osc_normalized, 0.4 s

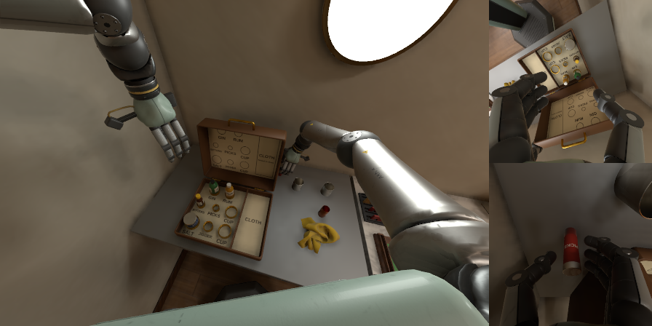R 693 -298 65, 5 35 -94, -99 14 0, 44, tips 0 -32 145, 23 30 146, 0 30 146, -23 30 146. L 504 150 457, 0 -1 -100, 81 59 0, 73, tips 0 46 145, 23 -44 146, 0 -45 147, -23 -44 146. Base. Head -8 48. Camera 135 -11 766, 66 -9 -75, -14 -99 0

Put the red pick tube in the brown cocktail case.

[-0.002, 0.008, 0.000, 0.000, 0.000, 0.000, 0.33, 0.000, 0.016, 0.001, 0.000, 0.000, 0.000, 0.000, 0.000, 0.000, 0.000, 0.000, 0.000, -0.001, -0.002, 0.001, 0.000, 0.000, 0.000, -0.16, 0.000, 0.000, 0.000, 0.000, 0.000, 0.000, 0.000, 0.000, 0.000, 0.000, 0.000, 0.000, 0.000, 0.000, 0.000, 0.000, 0.000]
